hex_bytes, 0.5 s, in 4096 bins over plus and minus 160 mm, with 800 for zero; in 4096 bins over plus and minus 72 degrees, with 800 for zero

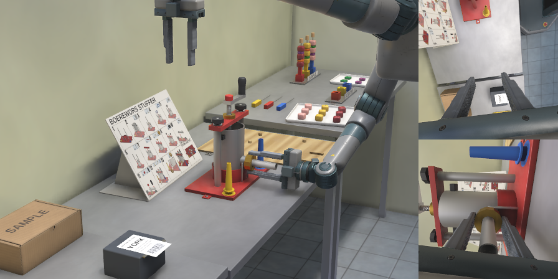R 140 813 2150, -89 0 46, -5 99 -10, 55. L -80 391 1824, 0 100 0, 89 0 -46, 57. Camera 884, 0 32 95, 100 0 0

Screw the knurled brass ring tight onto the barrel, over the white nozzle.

8027FF8007F87FBA8EA6F8018008008008008008EA
